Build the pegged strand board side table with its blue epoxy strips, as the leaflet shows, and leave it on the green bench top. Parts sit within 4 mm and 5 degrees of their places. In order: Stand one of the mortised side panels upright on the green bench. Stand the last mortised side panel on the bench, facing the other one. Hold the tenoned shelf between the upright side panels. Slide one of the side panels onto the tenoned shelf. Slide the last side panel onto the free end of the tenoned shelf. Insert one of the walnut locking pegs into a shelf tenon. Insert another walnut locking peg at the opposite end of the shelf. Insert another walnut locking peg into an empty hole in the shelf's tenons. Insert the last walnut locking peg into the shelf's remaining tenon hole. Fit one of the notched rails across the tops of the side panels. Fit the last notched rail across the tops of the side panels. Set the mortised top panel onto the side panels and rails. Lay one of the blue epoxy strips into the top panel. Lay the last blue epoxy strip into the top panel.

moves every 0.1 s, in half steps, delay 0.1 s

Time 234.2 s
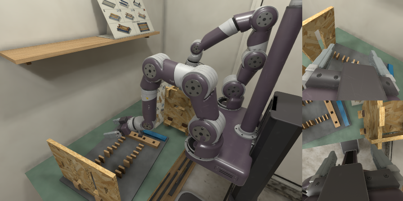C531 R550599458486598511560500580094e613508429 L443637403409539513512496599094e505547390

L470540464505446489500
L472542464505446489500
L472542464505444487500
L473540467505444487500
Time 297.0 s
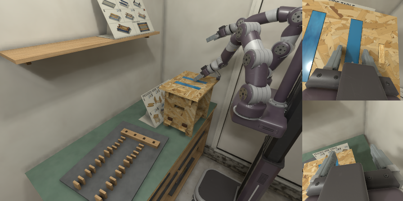C531 R612551564442553562573500568094e691508477 L586615531445571543561500579055e621522457

L513428479500496500500
L503422470500490500500
L495418462500482500500
L488416454500478500500
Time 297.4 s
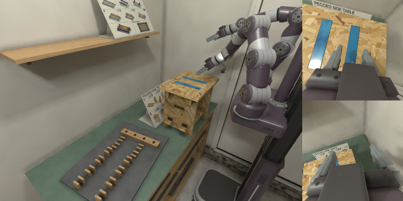C531 R613551564442553562573500568094e691508477 L588600526443571541557500582055e623514447

L488420454500478500500
L491448467498484500500
hold
L499496498
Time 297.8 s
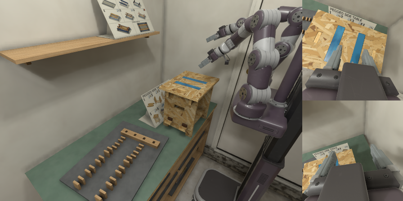C531 R613551563442553562573500568094e691508477 L586587518439572533547500588055e623511439

hold
hold
L499498498
hold
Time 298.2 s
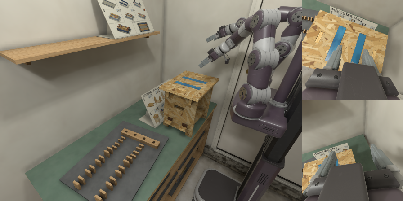C531 R613551564442553562573500568094e691508477 L586587518438572532546500589055e623511439

hold
hold
hold
hold
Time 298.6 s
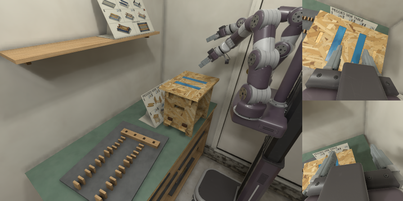C531 R613551564442553562573500568094e691508477 L586587518438572532546500589055e623511439

hold
hold
hold
hold
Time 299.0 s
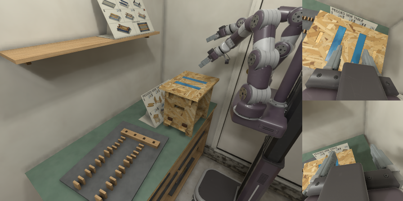C531 R613551564442553562573500568094e691508477 L586587518438572532546500589055e623511439

done
